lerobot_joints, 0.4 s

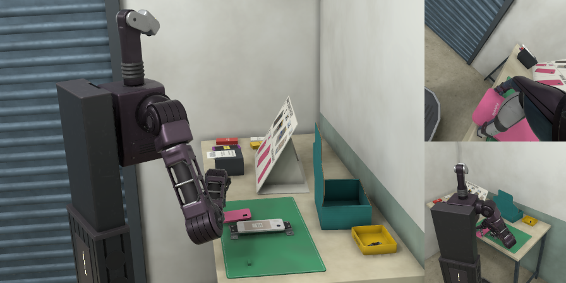R joints 0 32 -45 127 28 -65 -10, 283 -10 812, 0 0 -100, 45 89 0, 70, tips 13 -1 105, 19 82 106, 5 81 105, -8 33 51, -18 33 45. Torso joints 722. Base. Camera -600 -1615 1681, 46 83 -31, 86 -50 -5
{"j1.pos": 0.0, "j2.pos": 31.8, "j3.pos": -44.9, "j4.pos": 126.6, "j5.pos": 28.2, "j6.pos": -65.4, "j7.pos": -9.7, "grip.pos": 87, "thumb_x.pos": 13.0, "thumb_y.pos": -0.9, "thumb_z.pos": 105.1, "index_x.pos": 19.4, "index_y.pos": 82.4, "index_z.pos": 106.4, "middle_x.pos": 5.2, "middle_y.pos": 81.1, "middle_z.pos": 104.8, "ring_x.pos": -8.2, "ring_y.pos": 33.3, "ring_z.pos": 50.6, "little_x.pos": -17.7, "little_y.pos": 33.2, "little_z.pos": 45.4, "t1.pos": 722.5, "forward.pos": 0.0, "left.pos": 0.0, "turn_left.pos": 0.0}

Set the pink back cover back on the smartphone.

{"j1.pos": 1.6, "j2.pos": 36.0, "j3.pos": -41.8, "j4.pos": 132.2, "j5.pos": 33.3, "j6.pos": -68.8, "j7.pos": -8.2, "grip.pos": 69, "thumb_x.pos": 12.9, "thumb_y.pos": 21.0, "thumb_z.pos": 105.7, "index_x.pos": 18.9, "index_y.pos": 74.5, "index_z.pos": 108.1, "middle_x.pos": 5.2, "middle_y.pos": 66.6, "middle_z.pos": 103.9, "ring_x.pos": -8.2, "ring_y.pos": 33.3, "ring_z.pos": 48.5, "little_x.pos": -17.7, "little_y.pos": 33.2, "little_z.pos": 43.4, "t1.pos": 722.5, "forward.pos": 0.0, "left.pos": 0.0, "turn_left.pos": 0.0}
